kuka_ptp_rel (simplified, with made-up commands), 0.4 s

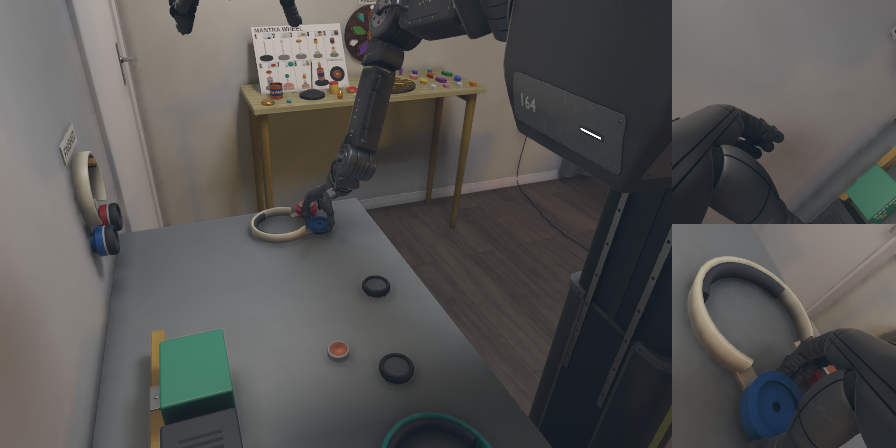R joints 57 77 -123 101 5 -51 140, 316 -491 19, 0 0 -100, 60 -80 0, 51, tips 13 6 104, 20 69 105, 5 69 105, -8 35 48, -18 35 43. L joints 142 13 -114 102 101 -68 84, 474 -30 528, 0 0 -100, -100 0 0, 81, tips 13 10 103, 18 -89 104, 3 -90 105, -11 -90 102, -24 -88 86. Torso joints 863. Base. Camera 495 452 587, -20 -84 -51, -97 23 0

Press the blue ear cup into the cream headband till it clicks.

R: PTP_REL {A1 0.59, A2 0.96, A3 0.20, A4 1.19, A5 0.38, A6 -0.38, A7 -1.02}
R: GRIP(56.9)
R: SET_thumb({thumb_x -0.1, thumb_y -3.2, thumb_z 0.0})
R: SET_index({index_x 0.1, index_y 3.4, index_z 0.0})
R: SET_middle({middle_x 0.0, middle_y 3.4, middle_z 0.1})
R: SET_ring({ring_x 0.1, ring_y -0.2, ring_z 2.3})
R: SET_little({little_x -0.2, little_y -1.6, little_z 4.3})
L: PTP_REL {A1 0.02, A2 0.04, A3 0.00, A4 0.06, A5 -0.01, A6 0.01, A7 0.02}
